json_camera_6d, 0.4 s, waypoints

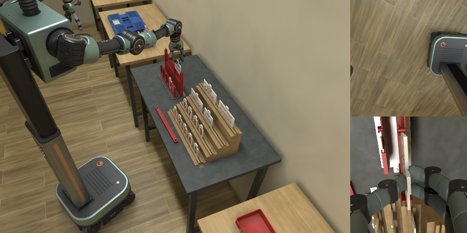R 17 -341 1628, 10 67 74, 92 -34 18, 0, tips 0 -9 145, 12 8 147, -12 7 146. L -654 -601 1725, 0 70 71, 71 50 -50, 126, tips 0 75 145, 12 -74 147, -12 -74 147. Base. Camera 1983, 0 -70 -71
{"right": {"position": [0.017, -0.341, 1.628], "rotation": [-0.370, -0.663, 0.651, 0.923, -0.341, 0.177], "gripper": 0.000, "thumb": [0.000, -0.009, 0.145], "index": [0.012, 0.008, 0.147], "middle": [-0.012, 0.007, 0.146]}, "left": {"position": [-0.654, -0.601, 1.725], "rotation": [0.707, -0.503, 0.497, 0.707, 0.500, -0.500], "gripper": 0.126, "thumb": [0.000, 0.075, 0.145], "index": [0.012, -0.074, 0.147], "middle": [-0.012, -0.074, 0.147]}, "base": [0.000, 0.000, 0.000]}

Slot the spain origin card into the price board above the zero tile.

{"right": {"position": [0.017, -0.316, 1.652], "rotation": [-0.372, -0.663, 0.650, 0.900, -0.428, 0.078], "gripper": 0.000, "thumb": [0.000, -0.002, 0.142], "index": [0.012, 0.001, 0.144], "middle": [-0.012, 0.001, 0.144]}, "left": {"position": [-0.654, -0.601, 1.725], "rotation": [0.707, -0.503, 0.497, 0.707, 0.501, -0.499], "gripper": 0.126, "thumb": [0.000, 0.075, 0.145], "index": [0.012, -0.074, 0.147], "middle": [-0.012, -0.074, 0.147]}, "base": [0.000, 0.000, 0.000]}
